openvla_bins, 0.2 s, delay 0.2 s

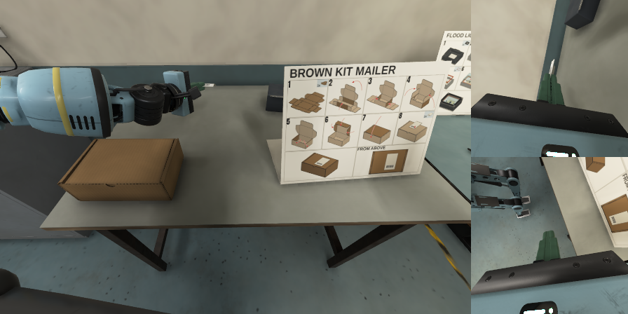R 417 78 262, -40 59 70, 13 -72 68, 0. L -112 -224 554, 43 -51 74, 0 83 56, 0. Base. Head 8 47. Camera 1217, 0 -68 -73

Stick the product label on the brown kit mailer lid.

128 128 128 128 128 128 0 128 128 128 128 128 128 0 107 151 147 128 128
